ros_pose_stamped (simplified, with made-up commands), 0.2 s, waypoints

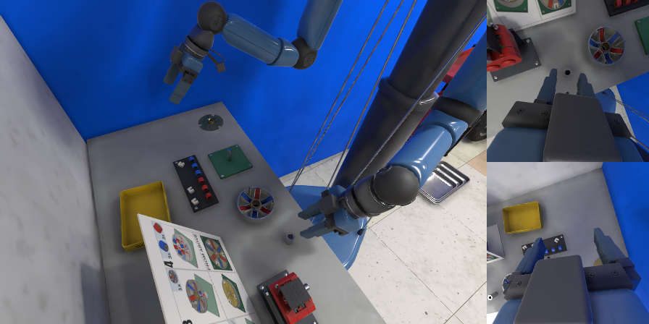R 591 -260 265, 61 -5 -79, -9 -100 0, 94. L 413 221 116, 53 -29 -80, -48 -88 0, 40. Base. Camera 681 405 681, -29 -58 -76, -90 43 1
right_pose: {position: {x: 0.5906, y: -0.2599, z: 0.2654}, orientation: {x: 0.945, y: -0.041, z: 0.326, w: 0.013}}
right_gripper: {position: 0.0940}
left_pose: {position: {x: 0.4128, y: 0.2208, z: 0.1165}, orientation: {x: 0.919, y: -0.234, z: 0.308, w: 0.078}}
left_gripper: {position: 0.0403}
base: {forward: 0.0000, left: 0.0000, turn_left: 0.000}

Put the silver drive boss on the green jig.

right_pose: {position: {x: 0.5903, y: -0.2604, z: 0.2654}, orientation: {x: 0.945, y: -0.041, z: 0.325, w: 0.013}}
left_pose: {position: {x: 0.4127, y: 0.2205, z: 0.1167}, orientation: {x: 0.919, y: -0.234, z: 0.308, w: 0.078}}
base: {forward: 0.0003, left: 0.0002, turn_left: 0.000}
